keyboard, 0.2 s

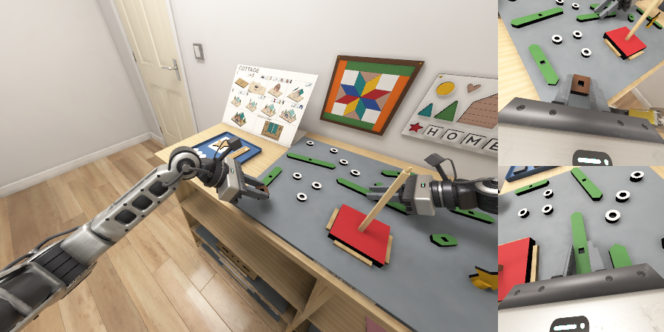R 369 373 331, -61 58 54, 66 1 75, 25. L 33 335 307, 81 57 15, 18 0 -98, 31. Base. Head 1 39. Camera 401, 0 63 77, 100 0 0

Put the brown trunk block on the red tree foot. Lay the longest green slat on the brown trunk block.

R> x25 L> d32 r30 s12 e7 x31
